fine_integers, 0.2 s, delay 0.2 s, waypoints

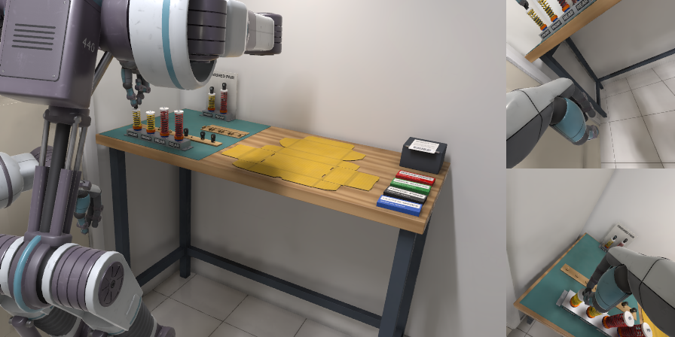R 631 171 981, 0 0 -100, 97 -26 0, 0, tips 21 42 153, 25 70 154, 9 54 80. L 274 169 688, 0 0 -100, -100 0 0, 20, tips 22 -38 153, 30 -78 154, 6 -78 154. Base. Camera -753 -479 1333, 92 16 -36, 19 -98 6
63059,17092,98119,-24909,-19139,21,12,2133,4186,15261,2455,7032,15403,902,5443,7973,27369,16921,68819,-22231,22168,7,1968,2153,-3800,15328,2972,-7775,15435,597,-7841,15430,0,0,0

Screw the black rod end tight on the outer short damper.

63076,17131,98138,-24880,-19246,-20,1034,2193,3566,15258,2341,7921,15429,902,5436,8802,27339,16907,68862,-22223,22160,-56,2017,2166,-3766,15336,2969,-7836,15453,598,-7880,15443,7,6,0
